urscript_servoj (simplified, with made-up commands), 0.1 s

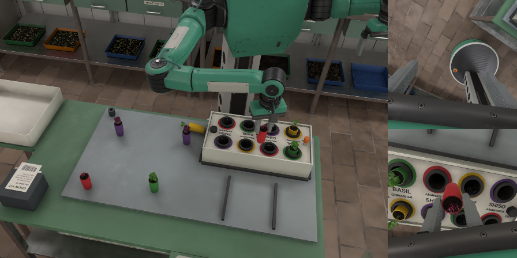R joints 87 33 -79 99 -91 100 66, 585 -124 191, -1 0 -100, 0 -100 0, 32. L joints 109 71 -76 126 -65 111 -119, 398 332 338, 0 0 -100, 0 -100 0, 110. Torso joints 655. Base. Camera 1403 -512 1110, -68 12 -73, 17 99 1
right: servoj([1.5116, 0.5721, -1.3737, 1.7348, -1.5917, 1.7462, 1.1576])
right: rq_move(181)
left: servoj([1.9023, 1.2346, -1.3349, 2.2032, -1.1394, 1.9343, -2.0788])
left: rq_move(0)
set_torso([0.655])
set_base([0.000, 0.000, 0.0000])

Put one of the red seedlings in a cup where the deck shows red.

right: servoj([1.5041, 0.5030, -1.3837, 1.6863, -1.6121, 1.7310, 1.1762])
right: rq_move(187)
left: servoj([1.9026, 1.2345, -1.3345, 2.2037, -1.1383, 1.9339, -2.0778])
set_base([0.000, 0.000, 0.0004])
